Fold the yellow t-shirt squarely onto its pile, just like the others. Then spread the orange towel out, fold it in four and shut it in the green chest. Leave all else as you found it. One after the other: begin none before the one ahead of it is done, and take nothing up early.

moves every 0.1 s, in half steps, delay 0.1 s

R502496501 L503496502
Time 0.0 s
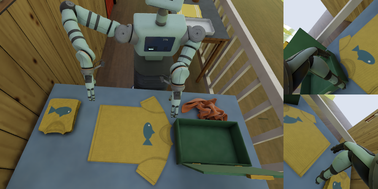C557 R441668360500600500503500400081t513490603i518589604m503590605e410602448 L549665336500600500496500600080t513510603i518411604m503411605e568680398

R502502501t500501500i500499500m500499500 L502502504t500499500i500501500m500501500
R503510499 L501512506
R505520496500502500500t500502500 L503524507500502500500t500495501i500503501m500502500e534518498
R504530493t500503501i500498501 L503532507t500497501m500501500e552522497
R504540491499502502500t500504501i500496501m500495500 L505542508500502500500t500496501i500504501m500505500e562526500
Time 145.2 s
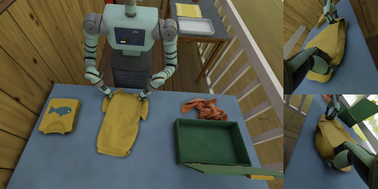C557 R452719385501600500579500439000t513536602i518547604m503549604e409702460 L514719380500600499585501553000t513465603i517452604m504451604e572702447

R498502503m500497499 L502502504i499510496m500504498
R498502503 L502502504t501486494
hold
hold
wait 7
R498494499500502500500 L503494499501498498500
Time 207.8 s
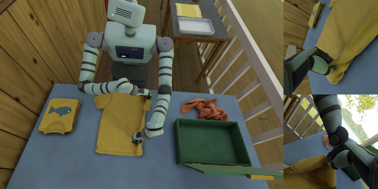C557 R521696368531595499595469495000t514537603i519548605m504545604e420689385 L507708300513595473598484488000t514465603i518452605m503452604e547681373

R524530503498502492500 L511502502
R512526503498502492500 L505502503
R507518504498500492500 L504502505
R502508504
hold
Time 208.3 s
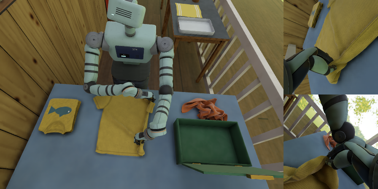C557 R528704369538593498593462495000t514537603i519548605m504545604e424696390 L510710300512595473598484488000t514465603i518452605m503452604e549682373

hold
hold
hold
L499496502
R496496502 L497496501
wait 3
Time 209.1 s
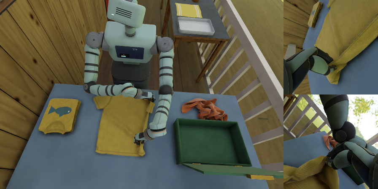C557 R527704369538592498592462495000t514537603i519548605m504545604e424697390 L510710300512595473598484488000t514465603i518452605m503452604e549682373

hold
R503500502501500498500 L501496503502500501500
R509502501500500496500 L503496502504498505500
R514506500499500494500 L506496502506496506500
R520508499500500493500 L509496501507494507500
R525512497499500490500 L511496502509494508500
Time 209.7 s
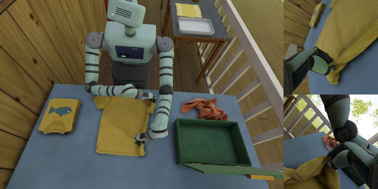C557 R530705368541591498591459495000t514537603i519548605m504545604e425698391 L511710300510597476599488490000t514465603i518452605m503452604e549681373

R528514497499500487500 L511496502511494509500
R530514498499500487500e517514511 L512496500511492509500
R530514498499500487500e512504503 L512496500510492506500
R525514497499500487500e512504503 L509496501508494505500
R520512499499502490500 L506496502504496505500
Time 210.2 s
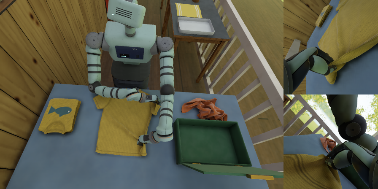C557 R538710367551586497586449496000t514537603i519548605m504545604e430701393 L514710299503599487600496496000t514465603i518452605m503452604e550678372

R514508500500502493500 L505496503502496504500
R512504500499500494500 L505496503
L502496504502500501500
hold
hold
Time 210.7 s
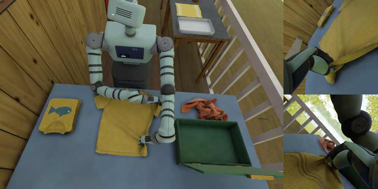C557 R542712366556583497583444496000t514537603i519548605m504545604e433703395 L515710299501599489600499498000t514465603i518452605m503452604e550677371

hold
R493494507 L498496506
R486492510501500503500 L498498506499500497500
R478490512501500506500 L497498508498502496500
R471488515500498507500 L494496510497502498500
R465486518500498507500 L491498511496504495500
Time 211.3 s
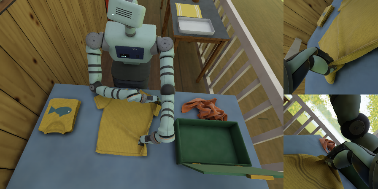C557 R539711368554584497584446495000t514537603i519548605m504545604e430703395 L515710300502599488600497497000t514465603i518452605m503452604e550677372

R458486518500500507500 L491498511494504494500
R454484516500500507500 L488498511495504492500
R454482513500500507500 L484496511495506492500
R455484511501500506500 L480494509494508491500
R454486509501498506500 L480496509494506491500
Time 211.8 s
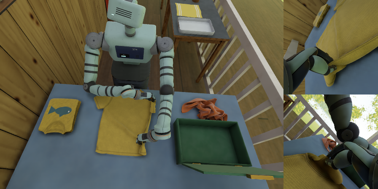C557 R528708371548588497588452495000t514537603i519548605m504545604e420701394 L512710301507598484599492493000t514465603i518452605m503452604e549680373

R453490506 L478498508495506492500
R453496506501500503500 L480498506497506493500
R452500505501500503500e461500513 L480500506499504494500
R452500505501500503500e461498516 L478502508499504494500
R452502505e459496516 L480502506497504493500
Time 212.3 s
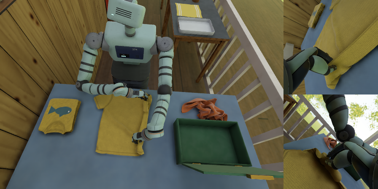C557 R514706373545589498589455495000t514537603i519548605m504545604e408699396 L507711302513597480598484488000t514465603i518452605m503452604e546680373

R453504506e459496519 L481502504499502494500
R455510504e461498520 L481506504500500496500
R456512502e464498522 L482506505500500496500
R461514501e470502521 L487506506502500497500
R470512502e479502518 L488504504504500498500
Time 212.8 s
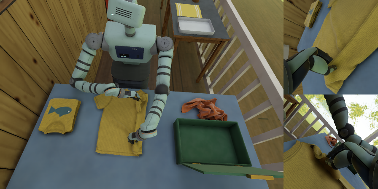C557 R501709373544590498589456495000t514537603i519548605m504545604e397699402 L501713303518596479597479487000t514465603i518452605m503452604e542678372

R478510500 L491504503
R486506500 L495500504501500498500
R493504503
hold
hold
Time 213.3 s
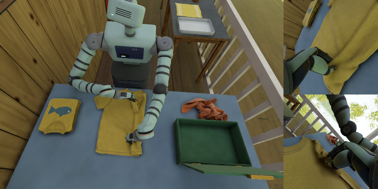C557 R495712373544590498589455495000t514537603i519548605m504545604e392699406 L499715303520596481596477486000t514465603i518452605m503452604e539676372

hold
hold
hold
L502496504
R503498502
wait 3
R490500501499500502500 L500500504
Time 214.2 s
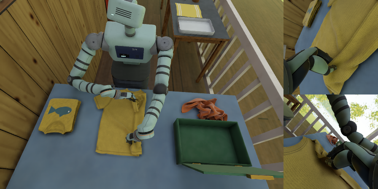C557 R496712373544590498589456495000t514537603i519548605m504545604e393699405 L499715303520596481596477486000t514465603i518452605m503452604e539676372

R480502501 L495502504
R477502502 L492502502502498501500
R480502501 L492500502
R489502502t500508497i498492497m500499500 L496498502500500500500t500491496i499508497m500503499
Rt499499500i499498499m499502501 Lt499499500i500502499m501500500
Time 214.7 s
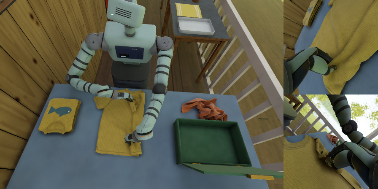C557 R491713373544590498590456496000t514537603i519548605m504545604e389698408 L497716302520596482597478487000t514465603i518452605m503452604e537675371

Rt499493502i499502500m499505501 Lt499505501i500498500m500498501
R502496501t499492502i500502500 Lt499506502m500498501
Rt500492502i500503501m500504501 Lt499506501m500498500
Ri500503500m500503500 L501496506t499506501i500497501m500497500
Rt500494500i500505500m500505500 Lt500506500i500495500m500495500
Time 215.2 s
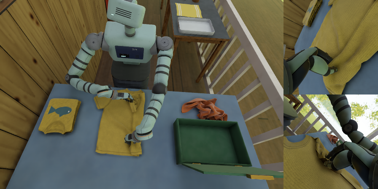C557 R491714373544590498590456496009t513529605i518550606m503550605e389698408 L497716302520596482597478487008t513471605i518450605m503450605e537675371

Rt500496500 Lt500504500
Li500497500
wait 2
Rt500498500i500502500m500502500 Lt500502500i500498500m500498500
Rt500495500i500504500m500504500 Lt500505500i500496500m500496500
Rm500504500 Lm500496500
Rt500497500 Lt500503500
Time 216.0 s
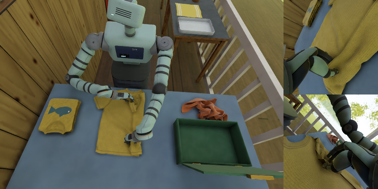C557 R491714373544590498590456496021t513523605i518556605m503556605e389698408 L497716302520596482597478487020t513477605i518444605m503444605e537675371

hold
hold
Rt500498500i500502500m500502500 Lt500502500i500498500m500498500
Rt500497500i500503500m500503500 Lt500503500i500497500m500497500
hold
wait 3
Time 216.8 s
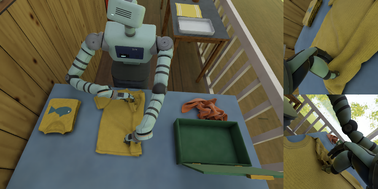C557 R491714373544590498590456496032t512517605i518561605m503562605e389698408 L497716302520596482597478487031t512483604i518438605m503438605e537675371

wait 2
R497490501500502504500 L498490506496500502500
R494482501500502507500t500499500i500501500m500501500 L497480508494500506500t500501500i500499500m500499500
R490472501501502510500 L498472511492498509500
R486464500500504514500 L497464512491498511500
R475458498501508520500t500499500 L502456516494496513500t500501500
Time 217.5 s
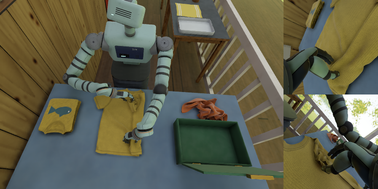C557 R489709373538592497592462494033t512517605i518562605m503562605e387695405 L496712303515596477598482488033t512483604i518438605m503438605e540679373

R466454494503510521500i500501500m500501500 L508452522497492515500i500499500m500499500
R461456487503512521500 L517454525499492516500
R460460481501512520500 L525460528499492516500
R464468482502510516500 L526468526501494513500e520524513
R468476484503510514500 L525476523501496510500
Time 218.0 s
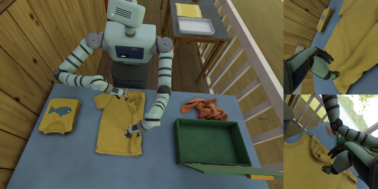C557 R478699369520598496597480483034t512516605i518563605m503563605e381678399 L500700309503597475600495496034t512484604i518437605m503437605e547686376

R474484485503508509500 L521484519500496507500
R482488491501506506500 L517488514501496506500
R491492496 L509492508
hold
hold
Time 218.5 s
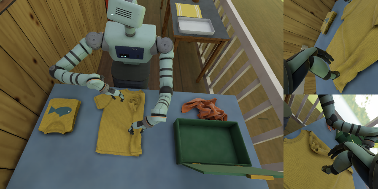C557 R472696366513599497596486478034t512516605i518563605m503563605e378671399 L503697312499597476600501498034t512484604i518437605m503437605e551690378

hold
hold
hold
L502496501
L500496500
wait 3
